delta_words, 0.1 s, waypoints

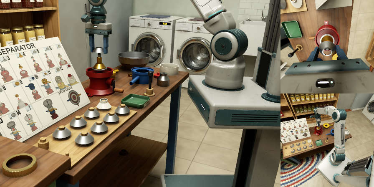R -177 256 1257, 1 100 0, -91 1 41, 57. Base. Camera 451, 1 34 94, 100 -3 0

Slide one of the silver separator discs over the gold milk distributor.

R down 42 near 1 tipaway 0 close 4 B500500500
